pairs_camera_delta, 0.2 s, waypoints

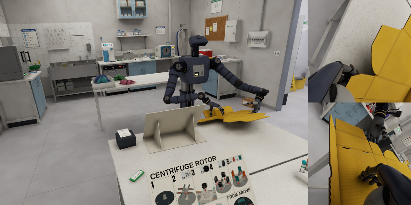R 566 111 1723, 19 98 5, 95 -17 -27, 84, tips 14 -3 125, 21 94 126, 4 97 125, -13 96 122, -28 96 107. L 806 58 1635, -96 28 -7, -29 -92 26, 66, tips 15 -7 125, 21 -87 126, 4 -87 125, -12 -88 121, -28 -90 109. Base. Camera 726, -5 -94 -34

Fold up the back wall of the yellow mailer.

R: position x=+0 y=+12 z=+1 rotation rx=+0.7 ry=+0.0 rz=+0.1 grip=-20 thumb thumb_x=+1 thumb_y=+18 thumb_z=+1 index index_x=+0 index_y=-8 index_z=+1 middle middle_x=+0 middle_y=-5 middle_z=+0 ring ring_x=+0 ring_y=+0 ring_z=+0 little little_x=+0 little_y=+1 little_z=+0 | L: position x=-8 y=-16 z=-2 rotation rx=-4.9 ry=+7.4 rz=-2.2 grip=+1 thumb thumb_x=+0 thumb_y=+0 thumb_z=+0 index index_x=+0 index_y=+0 index_z=+0 middle middle_x=+0 middle_y=+1 middle_z=+0 ring ring_x=+0 ring_y=-1 ring_z=+0 little little_x=+0 little_y=+0 little_z=+0 | base forward=+0 left=+0 turn_left=+0.0
